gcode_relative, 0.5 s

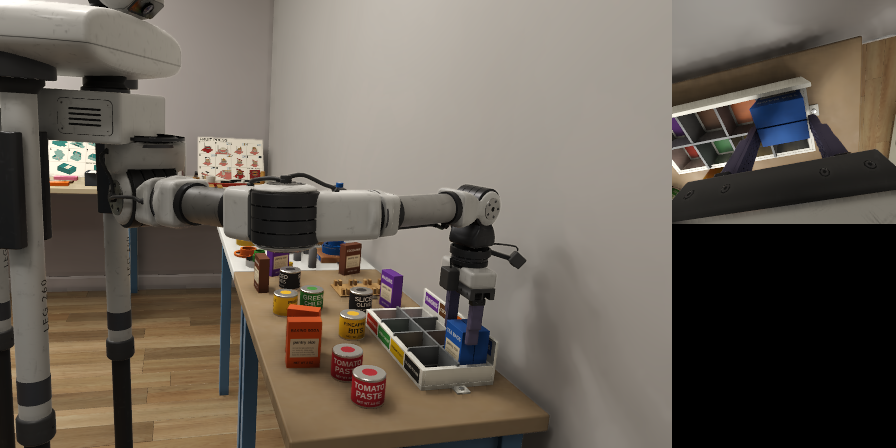R 814 -14 90, -1 1 -100, 33 -95 -1, 66. Base. Camera 621 -958 452, -4 98 -20, 100 6 6

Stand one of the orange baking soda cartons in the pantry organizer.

G91 G1 X-1.0 Y0.3 Z24.8 A0.0 B0.0 C-3.5 S74.0
